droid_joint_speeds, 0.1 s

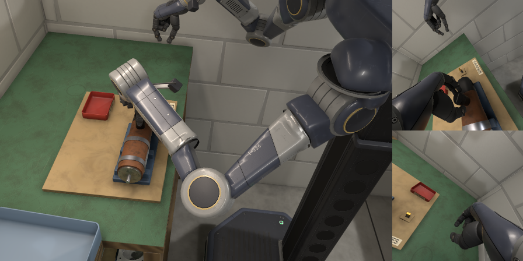R joints 63 48 -58 115 36 -94 22, 482 -287 1056, 6 0 -100, 100 -6 6, 6, tips 15 32 125, 16 62 125, 6 44 75, -10 40 66, -21 39 59. L joints 26 60 -67 81 76 -75 -36, 504 12 986, 0 1 -100, -17 98 1, 33, tips 15 -23 124, 23 -70 125, 6 -71 126, -9 -40 64, -22 -40 58. Torso joints 645. Base. Camera 338 762 1685, 1 -72 -70, -99 -8 8

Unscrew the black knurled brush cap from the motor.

[0.02, -0.02, -0.02, 0.00, -0.02, 0.02, -0.01, 0.94, 0.000, 0.000, 0.000, 0.000, 0.000, 0.000, 0.000, 0.000, 0.000, 0.000, 0.000, 0.000, 0.000, 0.000, 0.000, -0.67, 0.50, 0.03, -1.32, 1.01, -0.91, -2.34, 0.67, 0.000, 0.000, 0.000, 0.000, 0.000, 0.000, 0.000, 0.000, 0.000, 0.000, 0.000, 0.000, 0.000, 0.000, 0.000, 0.008, 0.000, 0.000, 0.00]
